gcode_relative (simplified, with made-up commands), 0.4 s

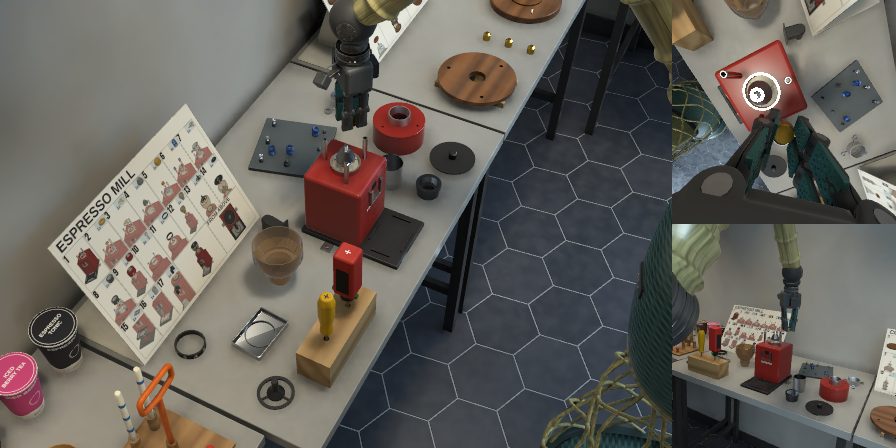R 745 -331 256, 1 -1 -100, 55 -84 1, 21. Base. Camera 485 972 1452, 14 -64 -75, -98 -21 0

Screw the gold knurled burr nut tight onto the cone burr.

G91 G1 X-1.3 Y46.2 Z6.0 A0.1 B-0.1 C9.2 S16.2
